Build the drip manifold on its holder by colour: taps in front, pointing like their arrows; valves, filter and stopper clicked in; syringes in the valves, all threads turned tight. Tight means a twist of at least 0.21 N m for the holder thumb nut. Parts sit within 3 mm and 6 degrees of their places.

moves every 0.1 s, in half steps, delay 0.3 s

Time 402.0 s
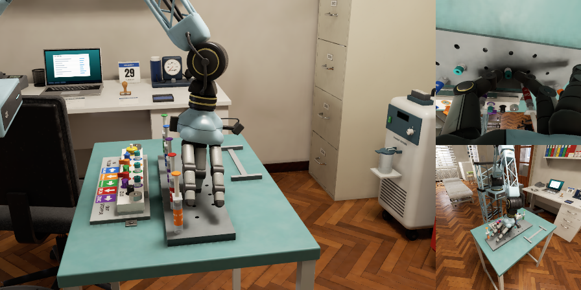C520 R481606478484598490525495403022t500476676i530625657m500522678r470624657e420450504

hold
Rm500495500
Rt500505500m500495500
Rm500495500
Rt500501500i500499501m500497499r500499501
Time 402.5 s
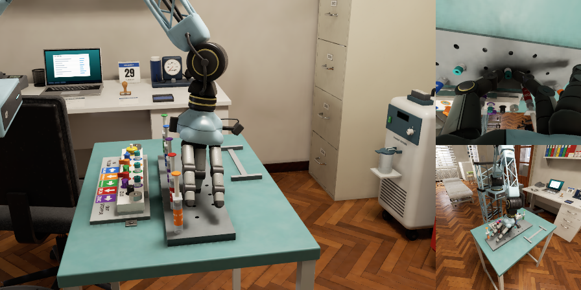C520 R481606478484598490525495403016t500479676i530625657m500518678r470624657e420450504

Rt500502498i500494505m500495497r500495504
Ri500493506r500494505
R500492500t500505499i500492506m500493498r500493506
R500478500t500505499i500492506m500494499r500494505
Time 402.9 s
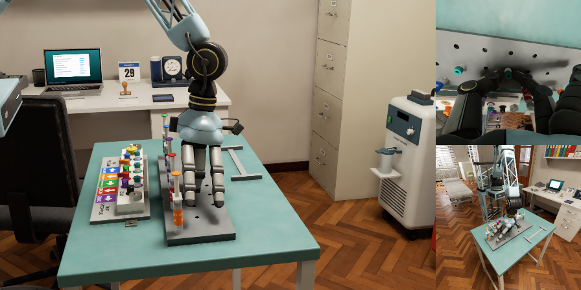C520 R481606478484598490525495403011t500481676i530624657m500516679r470624657e420450504

R498448501i500493505r500493505
R496422501500504500500i500493505r500492506
R489406504500512500500
R481400507500520500500
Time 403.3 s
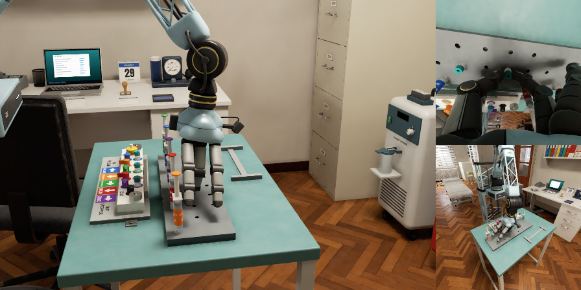C520 R481604478484598490525495403010t500481676i530616664m500515678r470617663e419449505

R469398514501528502500
R456398521501532502500e427448517
R447410524501532502500
R439428525501534502500
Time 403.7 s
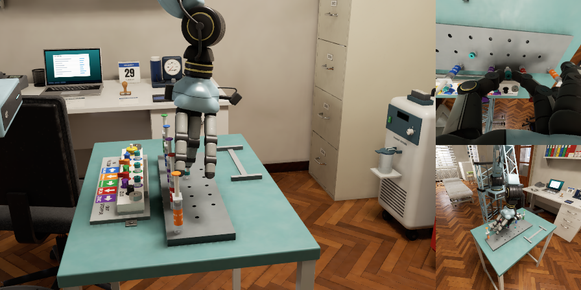C520 R479586479484598492517494402010t500482676i530609669m500515679r470610669e409439508

R438462528501534502500
R438498528501534502500
R440540527501534502500
R441568526501534502500
